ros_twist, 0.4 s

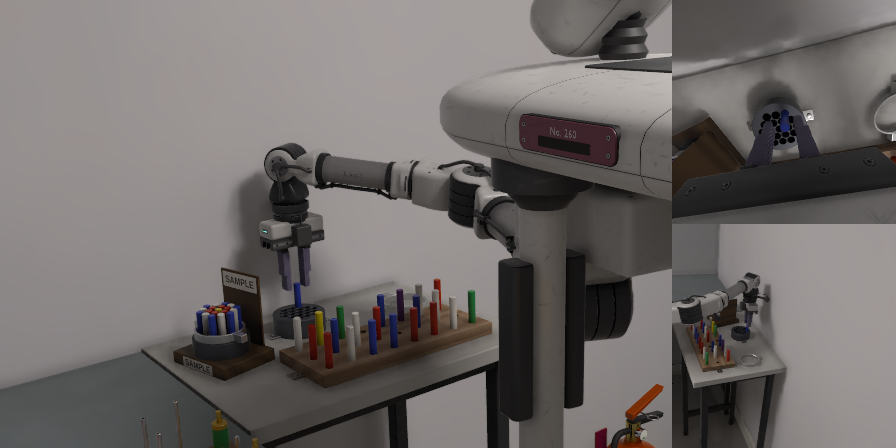R 869 160 85, -1 0 -100, 19 -98 0, 28. Camera -630 677 576, 90 -36 -24, -39 -92 -6

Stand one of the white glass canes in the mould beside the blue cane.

twist: {linear: {x: -0.072, y: 0.028, z: 0.166}, angular: {x: 0.00, y: 0.00, z: 0.00}}
gripper: {position: 0.028}
